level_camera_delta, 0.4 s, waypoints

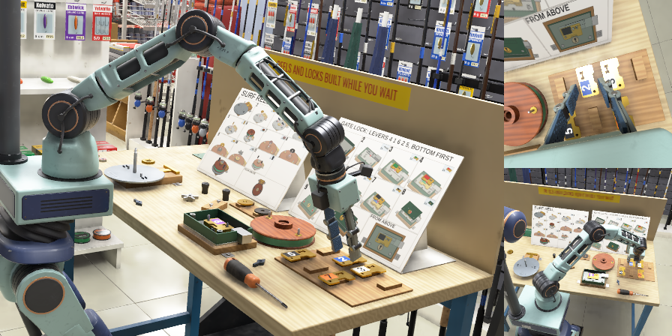R 263 567 1460, 31 93 21, 57 -1 -82, 48. Base. Camera 1480, 3 27 96, 100 -9 0

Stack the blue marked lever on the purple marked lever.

R500516501 B500500500
